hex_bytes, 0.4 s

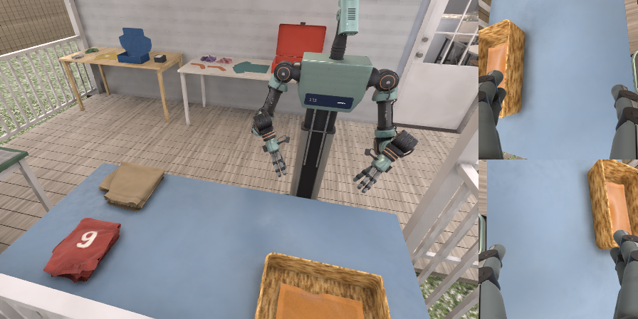R 204 717 901, 41 77 -49, -25 -43 -87, 126, tips 0 -75 145, 12 74 146, -12 74 146. L 513 716 811, -61 77 -19, 26 43 87, 126, tips 0 76 145, 12 -74 146, -12 -74 146. Base. Camera 1761, 1 59 81, 100 -1 0

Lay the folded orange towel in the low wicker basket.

7F88138158008008000008008008008008008008008008007F17ED812800800800013800800800800800800800800800813804800
